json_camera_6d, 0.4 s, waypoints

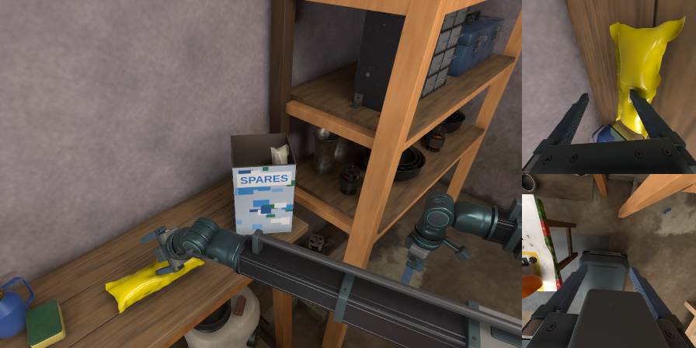R 402 275 905, 0 81 58, 72 -41 57, 80. L -275 207 862, -64 32 70, 44 90 -1, 78. Camera 748, 0 -81 -58
{"right": {"position": [0.402, 0.275, 0.905], "rotation": [-0.696, -0.417, 0.585, 0.718, -0.406, 0.565], "gripper": 0.080}, "left": {"position": [-0.275, 0.207, 0.862], "rotation": [0.632, -0.297, 0.716, 0.437, 0.899, -0.013], "gripper": 0.078}}

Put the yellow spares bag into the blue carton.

{"right": {"position": [0.402, 0.275, 0.905], "rotation": [-0.696, -0.417, 0.585, 0.718, -0.407, 0.564], "gripper": 0.080}, "left": {"position": [-0.265, 0.217, 0.865], "rotation": [0.625, -0.257, 0.737, 0.466, 0.880, -0.089], "gripper": 0.080}}
